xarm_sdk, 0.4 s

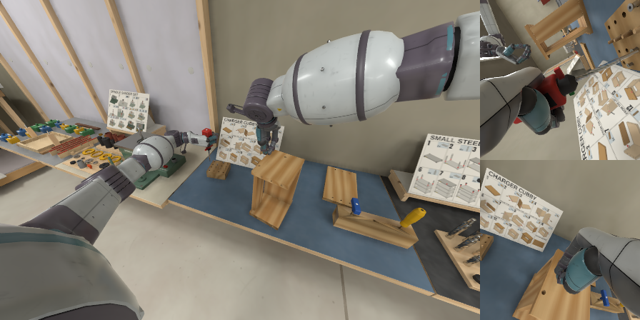R 698 252 1107, 1 1 -100, 100 -1 1, 0, tips 18 51 149, 26 61 153, 5 60 152. L 842 621 1000, 96 -27 -2, 26 96 -12, 0, tips 13 -57 141, 27 -38 131, 8 -44 97. Base. Head 33 36. Camera 194 48 1450, 68 44 -59, 54 -84 0
right.set_servo_cartesian([697.7, 251.7, 1106.6, 179.5, -0.3, 89.4])
right.set_gripper_position(0)
right.move_thumb(17.7, 51.1, 148.5)
right.move_index(26.1, 61.4, 152.9)
right.move_middle(5.3, 60.4, 152.1)
left.set_servo_cartesian([842.3, 620.8, 999.6, -100.7, 83.2, -116.1])
left.set_gripper_position(0)
left.move_thumb(13.3, -56.6, 140.6)
left.move_index(27.4, -38.0, 130.9)
left.move_middle(8.1, -44.0, 97.4)
base.move(0.0, 0.0, 0.0)
head.move(32.7, 36.3)

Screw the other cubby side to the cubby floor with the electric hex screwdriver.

right.set_servo_cartesian([697.6, 251.5, 1106.7, 179.4, -0.4, 89.4])
right.move_thumb(21.4, 59.2, 144.9)
right.move_index(30.9, 54.9, 150.1)
right.move_middle(5.9, 59.3, 151.9)
left.set_servo_cartesian([859.1, 589.0, 997.2, -104.2, 83.3, -119.6])
left.move_thumb(17.4, -74.9, 132.8)
left.move_index(26.8, -34.6, 127.8)
left.move_middle(8.5, -38.5, 92.6)
head.move(32.6, 36.3)
